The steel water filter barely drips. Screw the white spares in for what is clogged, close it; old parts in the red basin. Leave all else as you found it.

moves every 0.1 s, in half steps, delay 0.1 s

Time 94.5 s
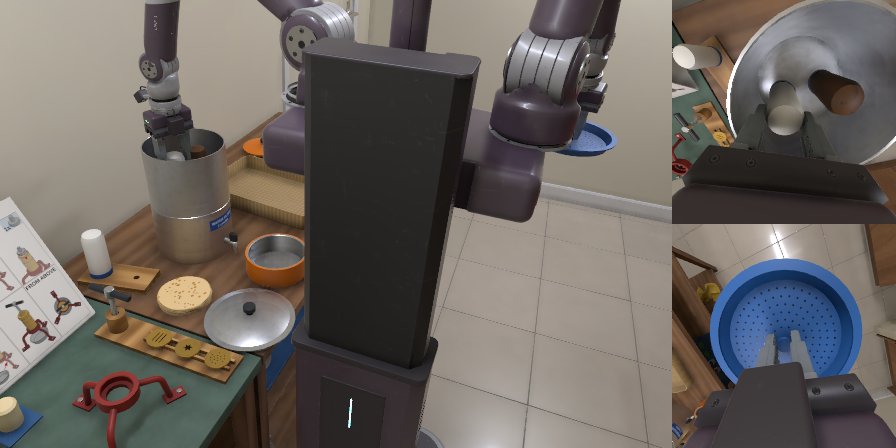C533 R643616532514597520583500443021e614500491 L412639526501600503574497567049e434516512

hold
hold
L501502498
L501506498
L501508498
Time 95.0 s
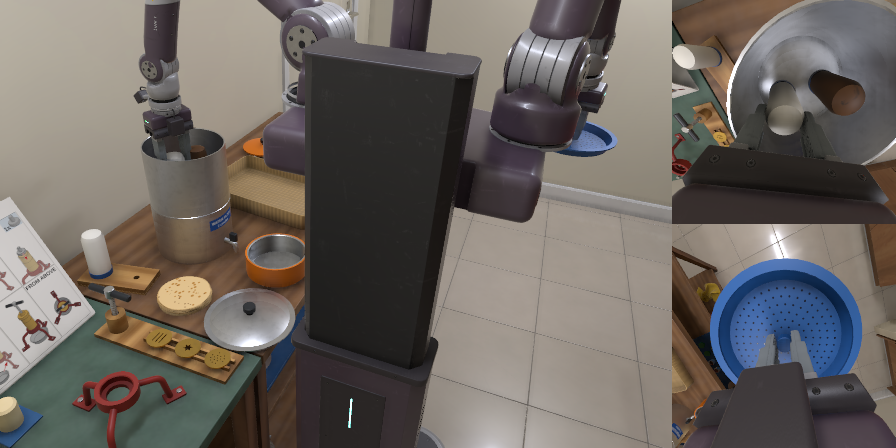C533 R643616532514597520583500444021e614500491 L412640526501600503574497567049e434517512

L501506498
L502506496
L503504497
L503502497
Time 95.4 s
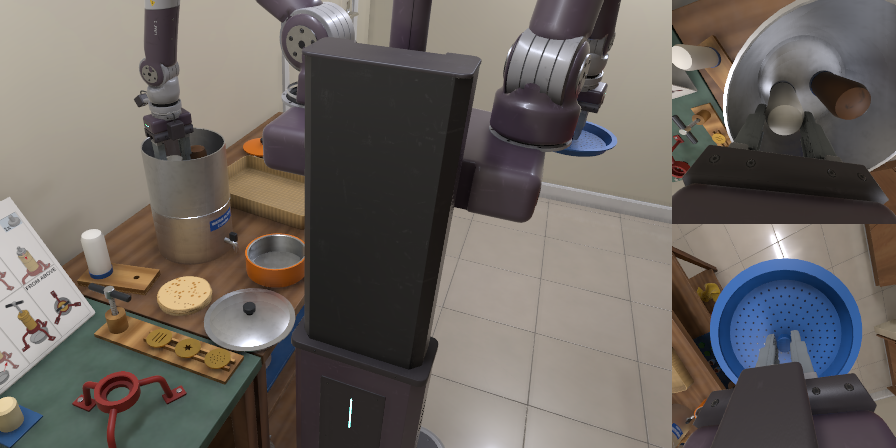C533 R643616532514597520583500444021e614500491 L412642526501600504574497567049e433519513

hold
hold
L503502497497500501508
L503502499496500500500
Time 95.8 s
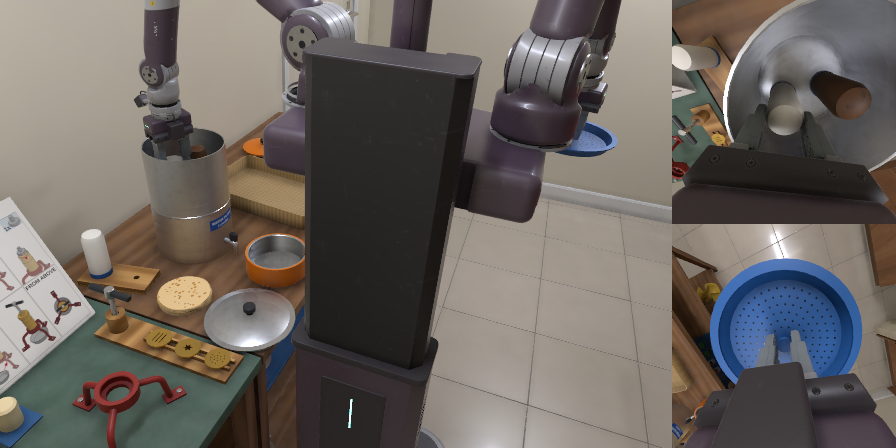C533 R643616532514597520583500444021e614500491 L412642526501600504574497567049e433519513

L504502500493502501500
hold
L504502500
L504502500500500500500
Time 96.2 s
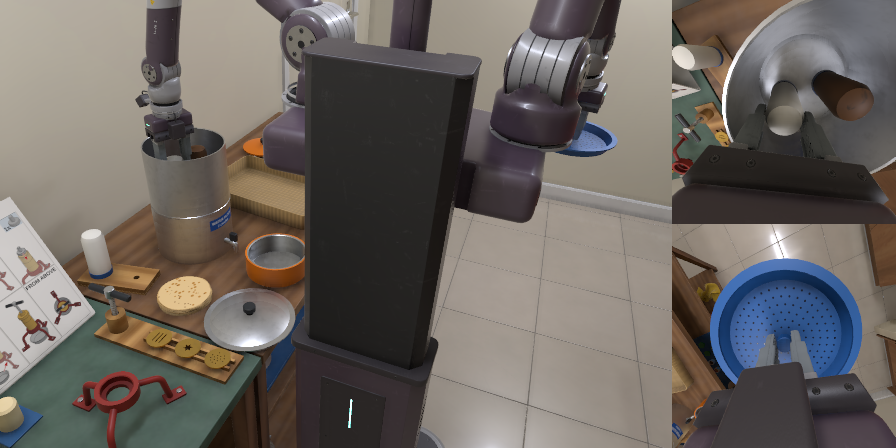C533 R643615532514597520583500444021e614500491 L412642526500600500575500566049e434519514

hold
hold
L503502499500500500490
L501500498500504500500
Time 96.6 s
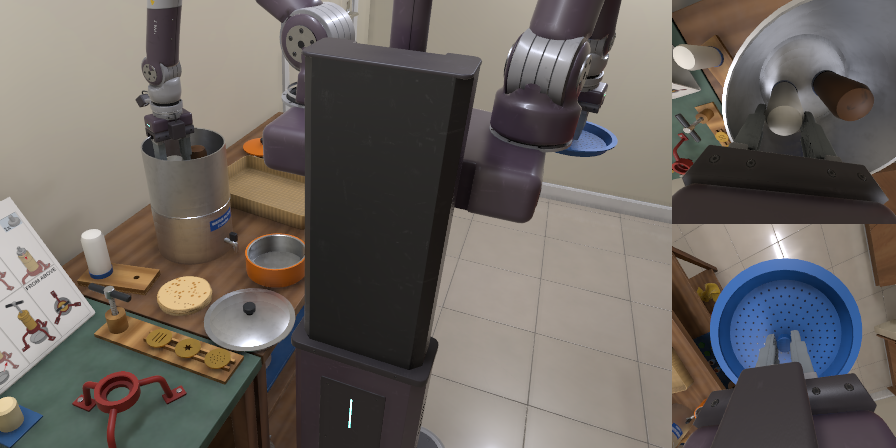C533 R643616532514597520583500444021e614500491 L412642526500600500575500566049e434519514

L499500497498530499500
L499500497498562499500
L499502497500588500500
L499502497500600500500
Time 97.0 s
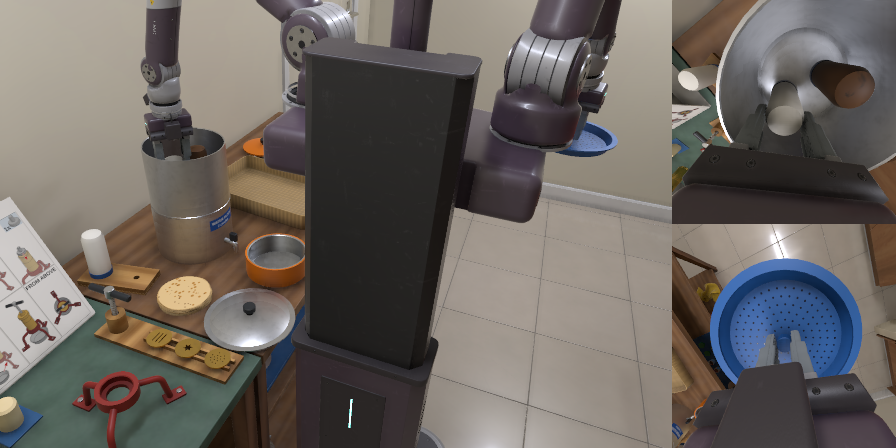C533 R643616532514597520583500443021e614500491 L411642526500600500595500533049e434519514

L499502497499606502500
L498500499499610502500
L498500499499608502500
L498500499499608502500
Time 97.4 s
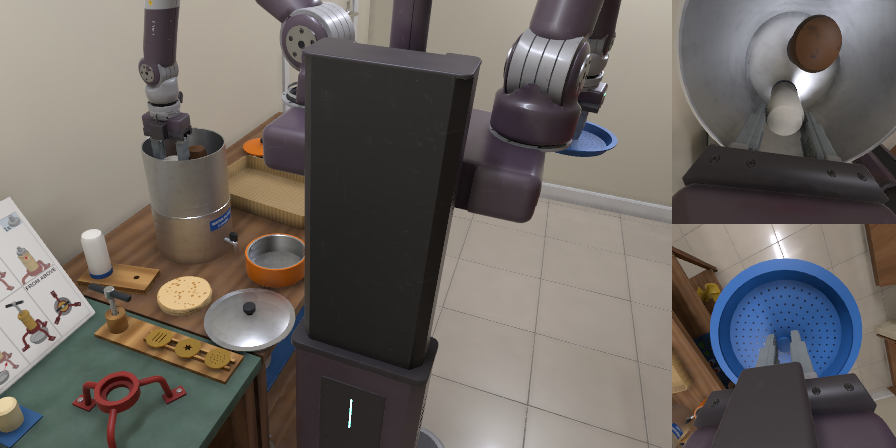C533 R642615532514597520583500444021e614500491 L411642526501600500590499456049e433519514

L500500500499608502500
L500500500499610502500
L502500501499608502500
L502500501499608502500
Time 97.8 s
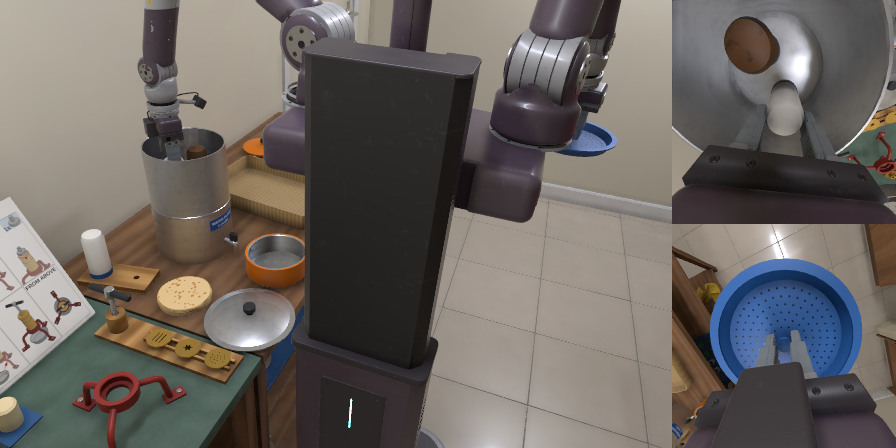C533 R643616532514597520583500443021e614500491 L410642526501600500541500409049e433520514

L504500502500608500500
L504500502500608500500
L504500500500608500500
L504500500499608502500
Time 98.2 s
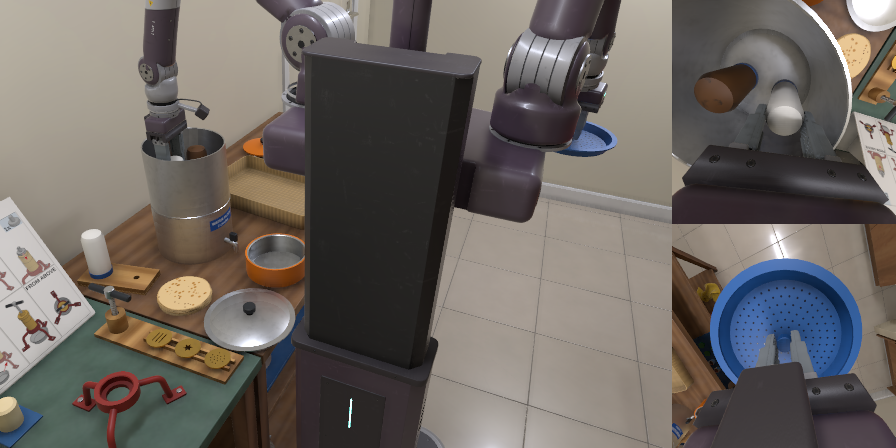C533 R643616532514597520583500443021e614500491 L410642527501600500455500411049e434520514

L504500500499608502500
L505500498499608502500
L505500498499608502500
L505500498499608502500
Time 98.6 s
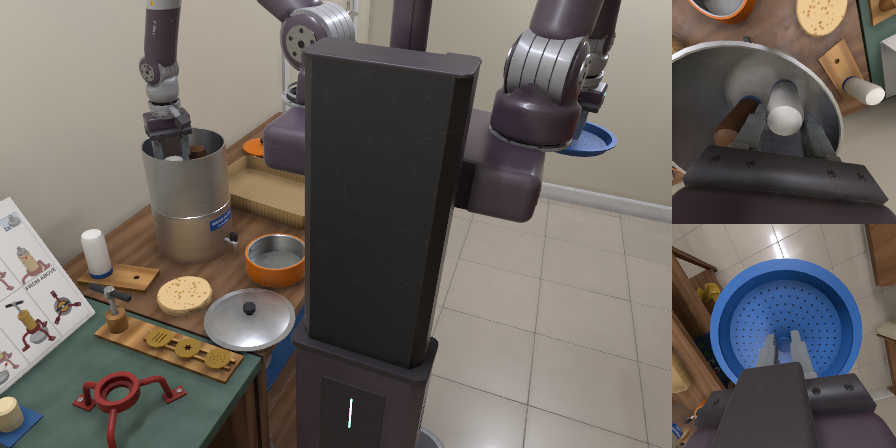C533 R643616532514597520583500443021e614500491 L411642528501600500405501469049e434520515

L506500496499608502500
L506500496499608502500
L504500495499608502500
Re498500499 L505500493501608503500e494498504
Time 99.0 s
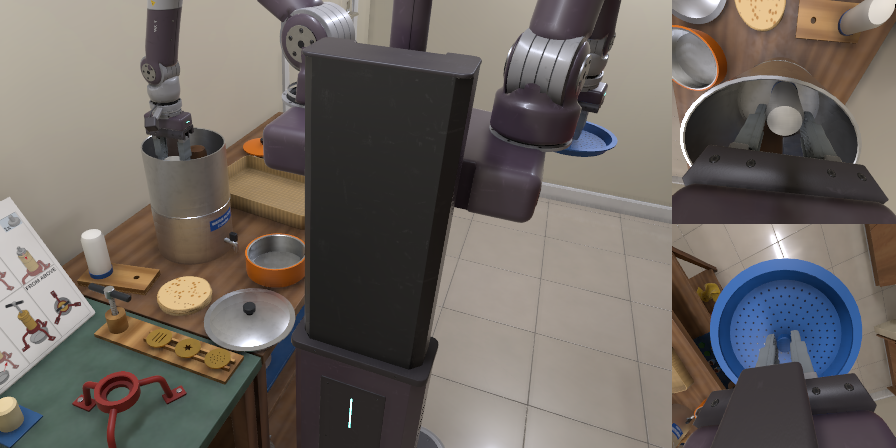C533 R643616532514597520583500444021e614500491 L412642528501600500411501546049e434520515

L505500493501606503500
L502500494501608503500
L502500494501608503500
L501500494501604503500
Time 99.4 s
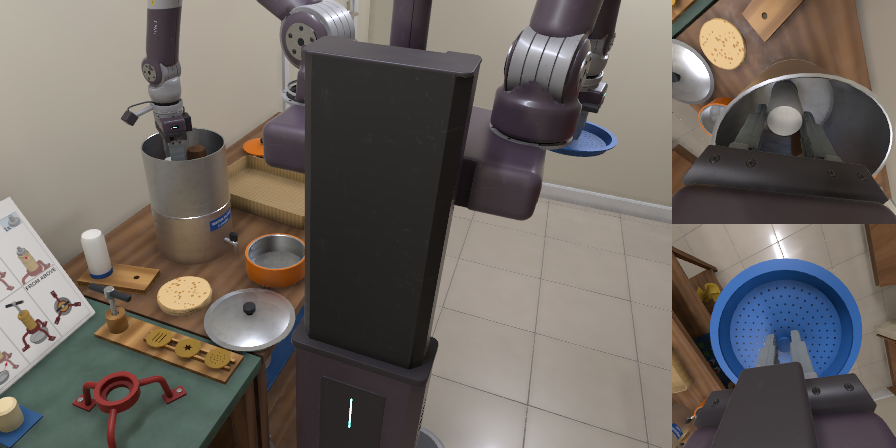C533 R643616532514597520583500444021e614500491 L412642527501600499471501596049e434519515

L500500496501580503500
L500500496501554503500
L499500497502528501500
hold
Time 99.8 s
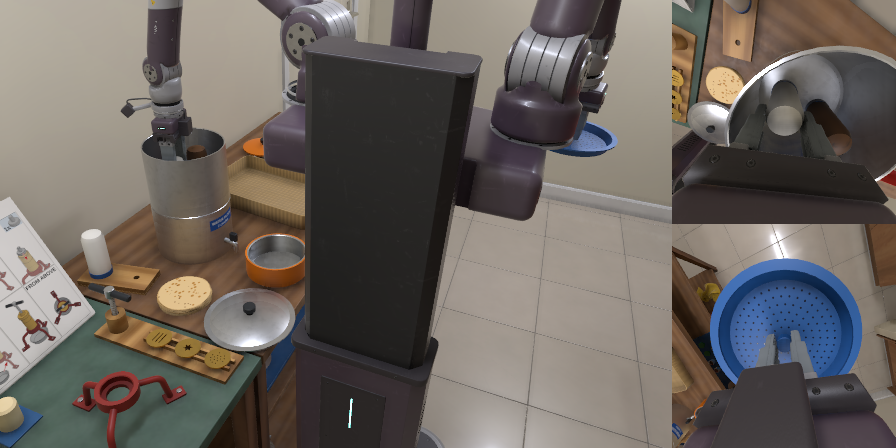C533 R643616532514597520583500444021e614500491 L412642526500600499514501599049e434519515

L501500498
hold
L501496498500500500500
hold
hold
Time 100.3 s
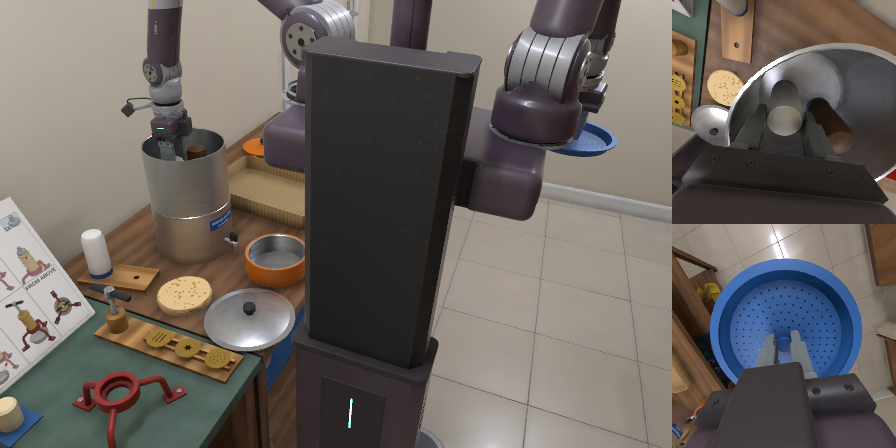C533 R642616532514597520583500444021e614500491 L412642526500600499515501599049e434519515

hold
L500498500502476501510
L500502500502448501509
L499502502502422501500
L501500503501402498500
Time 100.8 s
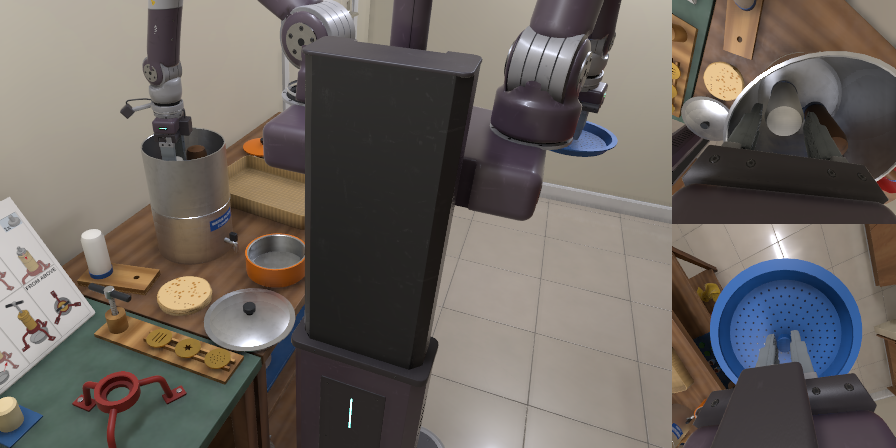C533 R643616532514597520583500444021e614500491 L412643527500600500490500599058e434520515

L500498500501392498500
L500498496500390500500
L498498495500388500500
L498498495502388501500
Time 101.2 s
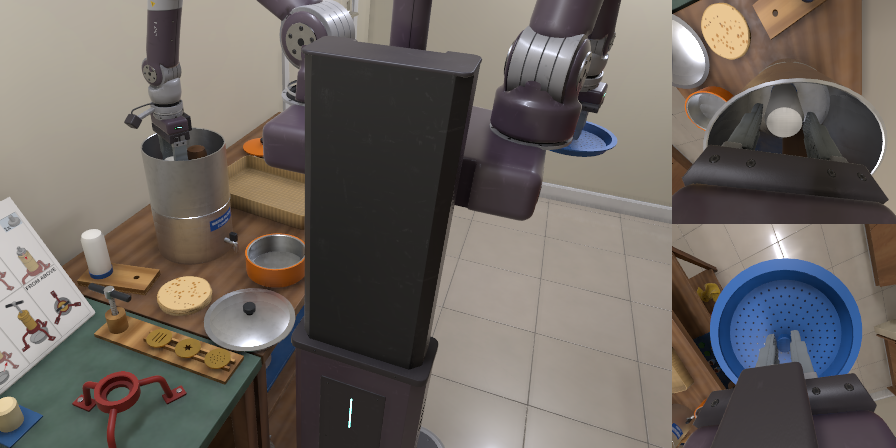C533 R643616532514597520583500444021e614500491 L412643527500600500422501563058e434520515

L500498496502390501500
L501496498500390500500
L501496498501390498500
L501498498501390498500
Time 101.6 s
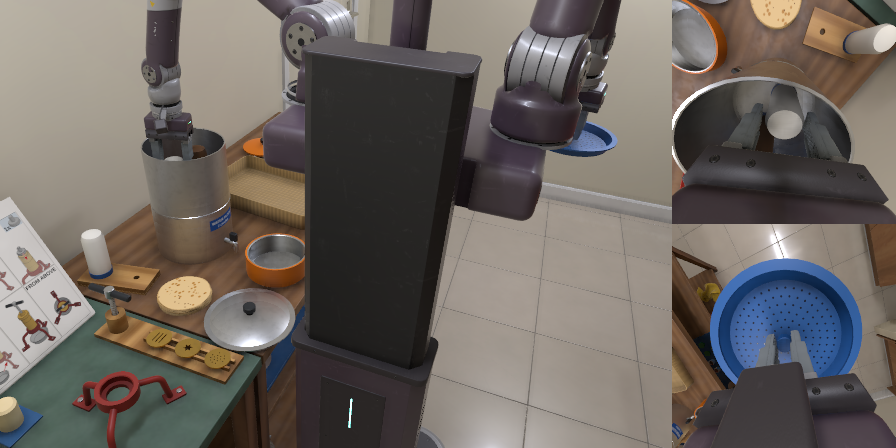C533 R643616532514597520583500444021e614500491 L411643527500600500400500496058e434520515

L501498498500390500500
L501498498500390500500
L501496498502390501500
L502498496502390501500
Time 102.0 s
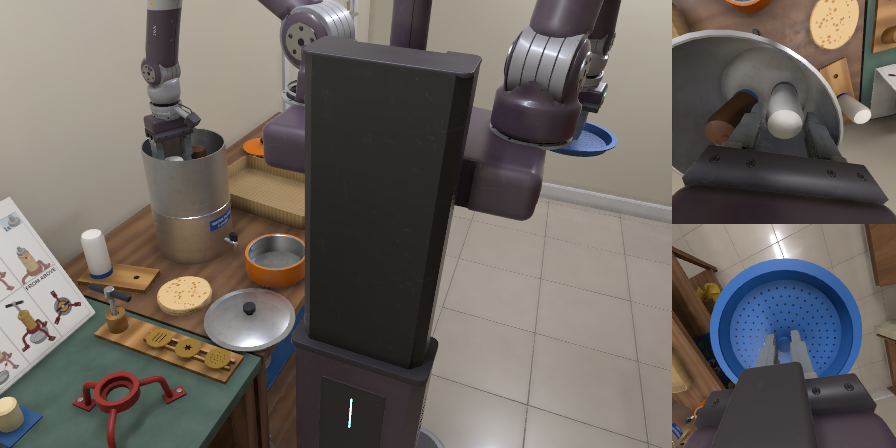C533 R643616532514597520583500444021e614500491 L411643527500600500442500419058e434520515

L502498496501390498500
L501498498501390498500
L501498498500390500500
L503498497502390501500
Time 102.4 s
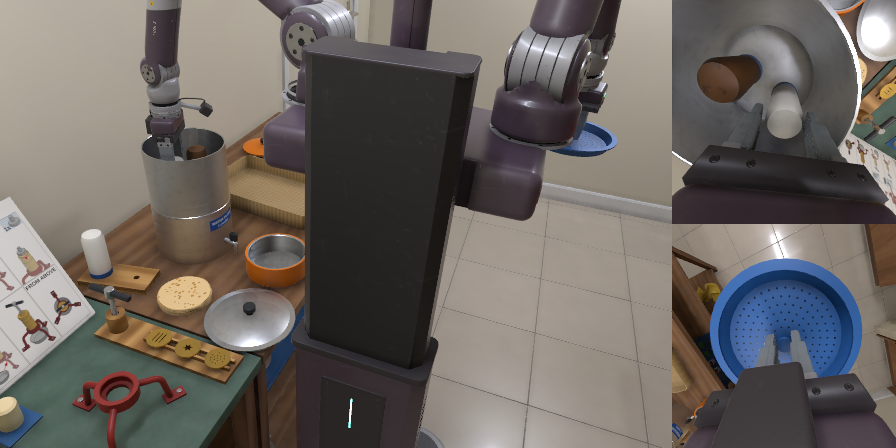C533 R643616532514597520583500444021e614500491 L411643527501600500509500400058e434520514

L503498499502390501500
L501498498500396500500
L501498498500422500500
L501496498502452501485
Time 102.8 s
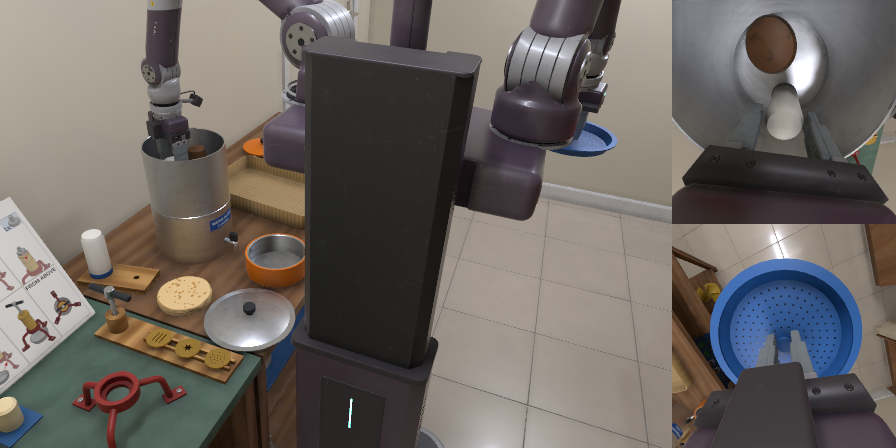C533 R643616532514597520583500444021e614500491 L411643527500600500577499437058e434520515

L502496496502476501500
L502498496500494500500
L502498496500528500500
L502498496500562500500
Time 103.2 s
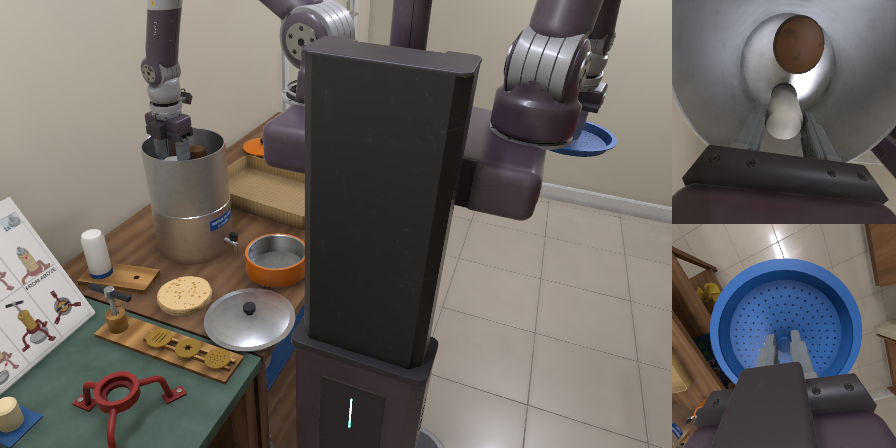C533 R643616532514597520583500443021e614500491 L411643527500600500589500454049e434520514

L501498498500586500490
L501498498500600500500
L501498498500606500500
L501498498499608502500
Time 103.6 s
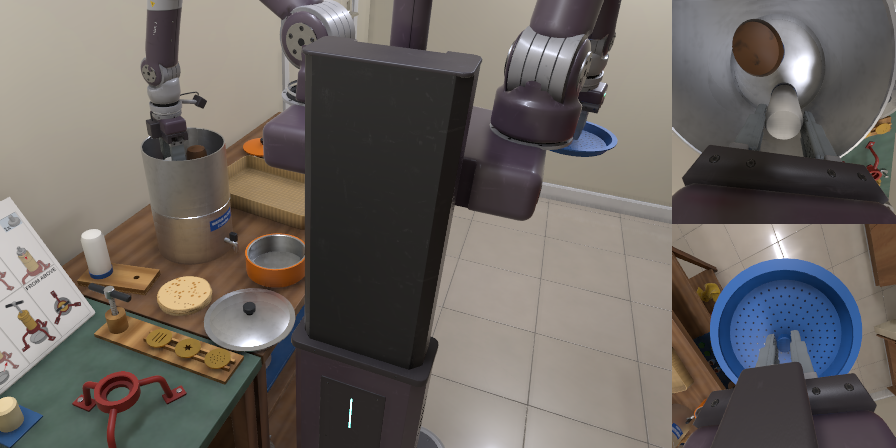C533 R643616532514597520583500444021e614500491 L411643527501600500543500410049e434520514

L501498498499608502500
L501498498499610502500
L500498500499608502500
Re498500499 L500498500499608502500e494498504
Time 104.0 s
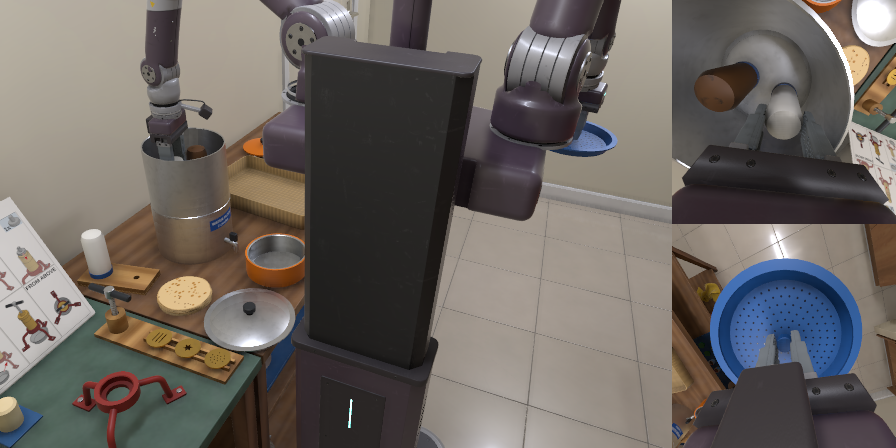C533 R643615532514597520583500444021e614500491 L411643527501600500465500406049e434520514

L501498498499608502500
L501498498499608502500
L501498498499608502500
L501498498499610502500
